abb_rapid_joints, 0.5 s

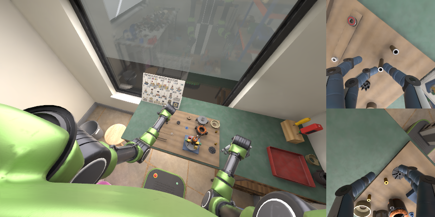R joints 20 -5 104 -17 -65 -153, 454 -387 109, -3 2 -100, -71 71 3, 58, tips 0 -21 145, 12 48 147, -12 61 146. L joints -14 14 75 -28 -63 -129, 590 138 68, -4 -2 -100, 87 50 -4, 27, tips 0 14 146, 12 -49 147, -12 -12 147. Torso joints 802. Base. Camera 102 20 947, 54 17 -82, 29 -96 0
T_ROB_R: MoveAbsJ [20.2,-4.9,104.2,-16.7,-64.8,-152.9], vmax, fine, tool0;
T_ROB_R: g_MoveTo 58.0;
T_ROB_R: Set_thumb [0.0,-20.7,145.0];
T_ROB_R: Set_index [11.5,47.6,146.8];
T_ROB_R: Set_middle [-11.5,61.1,146.4];
T_ROB_L: MoveAbsJ [-14.0,13.9,75.0,-28.5,-62.8,-128.8], vmax, fine, tool0;
T_ROB_L: g_MoveTo 26.8;
T_ROB_L: Set_thumb [0.0,13.6,145.8];
T_ROB_L: Set_index [11.5,-49.0,146.8];
T_ROB_L: Set_middle [-11.5,-11.6,146.8];
Set_torso [802.0];
Set_base [0.0,0.0,0.0];

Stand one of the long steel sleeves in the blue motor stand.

T_ROB_R: g_MoveTo 57.7;
T_ROB_R: Set_index [11.5,47.9,146.8];
T_ROB_R: Set_middle [-11.5,60.9,146.4];
T_ROB_L: g_MoveTo 10.5;
T_ROB_L: Set_thumb [0.0,7.6,143.6];
T_ROB_L: Set_index [11.5,-48.7,147.0];
T_ROB_L: Set_middle [-11.5,1.6,142.0];
Set_base [0.0,0.1,0.0];
